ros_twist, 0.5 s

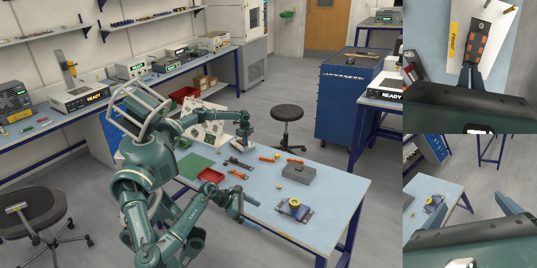R 536 -221 1072, 82 6 -57, 8 -100 0, 110. L 413 649 837, -1 1 -100, 75 66 0, 7. Base. Camera 587 -996 1883, -24 83 -50, 97 21 -12

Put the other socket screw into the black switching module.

right_twist: {linear: {x: 0.000, y: 0.000, z: 0.000}, angular: {x: 0.00, y: 0.00, z: 0.00}}
right_gripper: {position: 0.110}
left_twist: {linear: {x: -0.001, y: 0.001, z: -0.010}, angular: {x: 0.00, y: 0.00, z: 0.00}}
left_gripper: {position: 0.005}
cmd_vel: {linear: {x: 0.000, y: 0.000}, angular: {z: 0.000}}
